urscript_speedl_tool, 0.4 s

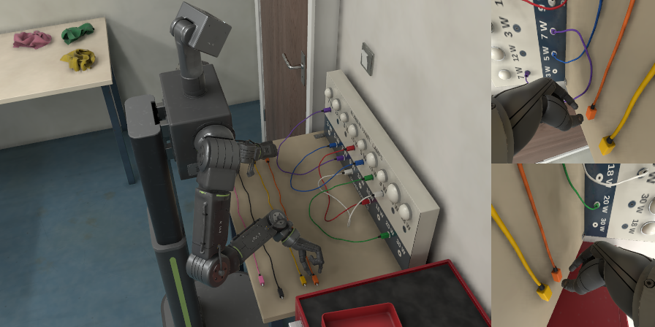R 131 1403 1044, 17 70 -70, 97 0 23, 9, tips 13 24 105, 13 55 106, 5 37 62, -8 33 55, -18 33 50. L 1 1399 1603, -10 71 69, -98 4 -18, 4, tips 13 -27 104, 14 -51 105, 5 -37 62, -8 -34 55, -18 -33 50. Base. Camera 1440, -4 67 74, 100 6 0

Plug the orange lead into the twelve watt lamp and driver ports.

speedl(in_tool([0.030, 0.001, 0.032, 0.01, 0.00, 0.01]), a=5) # right
rq_move(226) # right
set_thumb([0.000, 0.000, 0.000]) # right
set_index([0.000, 0.000, 0.000]) # right
set_middle([0.000, 0.000, 0.000]) # right
set_ring([0.000, 0.000, 0.000]) # right
set_little([0.000, 0.000, 0.000]) # right
speedl(in_tool([0.033, 0.001, 0.039, -0.08, -0.03, 0.01]), a=5) # left
rq_move(226) # left
set_thumb([0.001, 0.001, 0.001]) # left
set_index([-0.001, -0.006, 0.000]) # left
set_middle([0.000, 0.000, -0.001]) # left
set_ring([0.002, 0.000, 0.001]) # left
set_little([0.000, -0.002, 0.001]) # left
set_base([0.000, 0.000, 0.000])
